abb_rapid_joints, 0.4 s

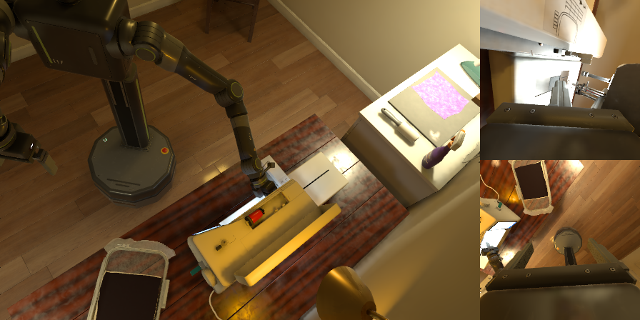R joints 120 -8 6 -152 116 -146, 597 96 637, 0 0 -100, 0 -100 0, 110. L joints -8 55 62 11 -27 -26, 391 789 115, 48 63 -61, 37 49 79, 0. Torso joints 821. Camera 873 527 1371, -47 7 -88, -13 98 14
T_ROB_R: MoveAbsJ [120.0,-8.3,6.2,-152.4,116.1,-145.6], vmax, fine, tool0;
T_ROB_R: g_MoveTo 110.0;
T_ROB_L: MoveAbsJ [-7.9,54.5,61.6,10.7,-26.6,-26.1], vmax, fine, tool0;
T_ROB_L: g_MoveTo 0.0;
Set_torso [821.1];

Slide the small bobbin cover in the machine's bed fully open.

T_ROB_R: MoveAbsJ [119.8,-8.4,6.7,-152.5,116.3,-145.4], vmax, fine, tool0;
T_ROB_L: MoveAbsJ [-7.6,53.3,60.4,9.0,-25.6,-25.5], vmax, fine, tool0;
